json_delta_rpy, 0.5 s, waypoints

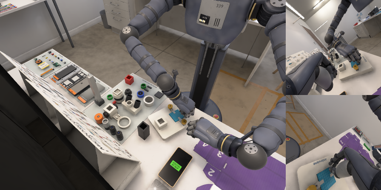R 453 78 51, 0 -1 -100, -25 97 -1, 1, tips 15 39 124, 24 54 126, 6 54 125, -10 41 61, -22 40 55. L 571 166 147, -11 -49 -87, 18 85 -50, 0, tips 21 -44 80, 18 -47 124, 6 -44 74, -10 -40 66, -22 -39 60. Base. Camera 942 232 754, -50 -42 -75, -59 80 -5

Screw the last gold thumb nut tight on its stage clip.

{"right": {"position": {"x": 3.2, "y": 39.2, "z": 7.1}, "rotation": {"roll": -16.4, "pitch": -3.4, "yaw": -29.8}, "grip": 0.41, "thumb": {"thumb_x": 0.0, "thumb_y": -19.0, "thumb_z": 0.0}, "index": {"index_x": 0.0, "index_y": 20.0, "index_z": 0.0}, "middle": {"middle_x": 0.0, "middle_y": 20.0, "middle_z": 0.0}, "ring": {"ring_x": 0.0, "ring_y": -0.9, "ring_z": 5.3}, "little": {"little_x": 0.9, "little_y": -0.8, "little_z": 4.3}}, "left": {"position": {"x": 0.1, "y": 0.9, "z": -0.2}, "thumb": {"thumb_x": 0.5, "thumb_y": -0.7, "thumb_z": 0.8}, "index": {"index_x": -0.2, "index_y": -1.3, "index_z": 0.8}, "middle": {"middle_x": 0.0, "middle_y": 0.3, "middle_z": -0.1}, "ring": {"ring_x": -0.1, "ring_y": -0.1, "ring_z": 0.2}, "little": {"little_x": 0.2, "little_y": -0.1, "little_z": 0.6}}, "base": {"forward": 0.1, "left": 0.0, "turn_left": 0.0}}
